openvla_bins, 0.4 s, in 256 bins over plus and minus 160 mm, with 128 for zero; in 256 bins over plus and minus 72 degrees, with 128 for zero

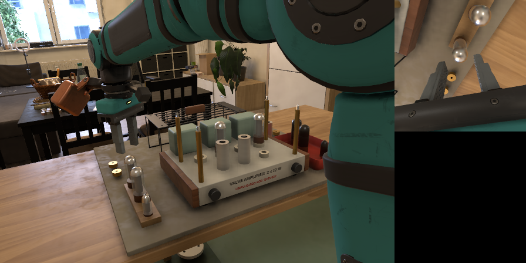R -171 31 683, 6 94 35, -42 34 -84, 42. Camera 399, -6 -94 -35

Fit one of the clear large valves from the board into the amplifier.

129 145 135 128 128 128 97
